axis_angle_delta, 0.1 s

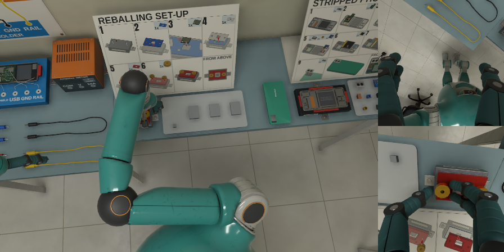R 502 -166 53, 1 1 -100, 36 93 1, 28, tips 0 -23 146, 12 22 147, -12 22 146. L 469 194 274, 0 0 -100, 0 -100 0, 126, tips 0 75 145, 12 -74 147, -12 -74 147. Base. Camera 162 -96 987, 23 -16 -96, -58 -81 0

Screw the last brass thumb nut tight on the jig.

right position: 0.1 0.0 -0.1; rotation: -0.03 0.00 1.00 27.6; gripper: 2.8; thumb: 0.0 0.0 0.0; index: 0.0 0.0 0.0; middle: 0.0 -0.1 0.0
left position: 0.0 0.0 0.0
